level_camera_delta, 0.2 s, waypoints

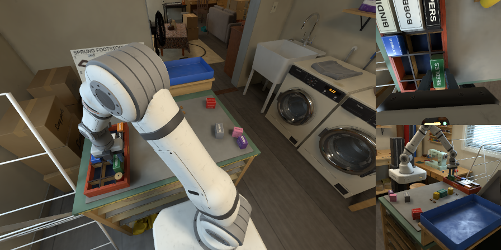R -325 602 342, 0 100 0, 96 0 27, 32. Base. Camera 715, 0 73 68, 100 0 0

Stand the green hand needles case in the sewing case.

R500523500500500500497 B500500500
